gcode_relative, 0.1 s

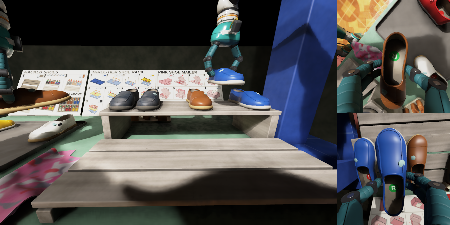R 639 -186 229, -1 1 -100, -1 100 1, 48, tips 0 -33 146, 12 32 146, -12 31 146. L 465 375 169, -9 0 -100, 72 69 -7, 48, tips 0 33 145, 12 -32 146, -12 -34 147. Base. Head 0 15. Camera 190 0 203, 97 0 -26, 0 -100 0

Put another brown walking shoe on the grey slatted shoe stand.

T1 G91 G1 X0.0 Y0.0 Z0.0 A0.0 B0.0 C0.0 S33.1
T2 G91 G1 X11.2 Y-24.1 Z8.9 A-0.2 B-1.3 C-8.6 S33.3
